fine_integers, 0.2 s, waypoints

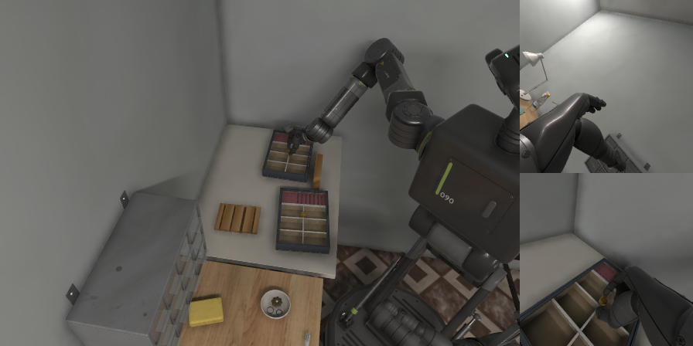R 27 -651 50, 23 -19 -95, -51 -86 5, 14, tips 16 26 125, 15 67 126, 7 43 67, -10 41 60, -22 40 54. L 510 95 480, 37 -92 15, -84 -40 -36, 96, tips 15 12 123, 21 -106 124, 4 -106 125, -13 -107 122, -28 -104 102. Camera 807 170 1075, -42 -55 -72, -79 61 0
2683,-65148,5032,28835,-7760,4127,1354,1562,2628,12456,1482,6673,12600,660,4291,6675,-1025,4069,6011,-2193,3973,5404,50962,9548,47989,12269,-12140,18513,9600,1504,1196,12310,2112,-10564,12424,396,-10617,12530,-1256,-10691,12154,-2814,-10436,10223

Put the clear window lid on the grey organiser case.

2689,-65137,5016,28836,-7760,4124,1583,1463,2417,12458,1462,6709,12598,660,4291,7075,-1025,4069,6411,-2118,3981,5720,50974,9549,47987,12277,-12125,18504,9600,1503,1195,12310,2112,-10562,12425,396,-10616,12531,-1257,-10692,12153,-2815,-10435,10223
